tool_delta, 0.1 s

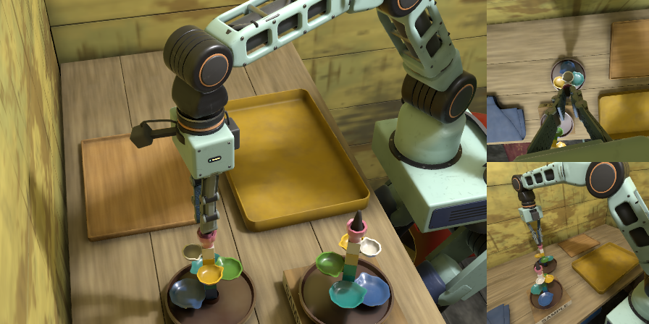R -60 727 694, -1 100 -1, -40 0 92, 13. Base. Camera 1746, 0 66 75, 100 0 0

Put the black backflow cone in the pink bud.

R500500506500500500498 B500500500
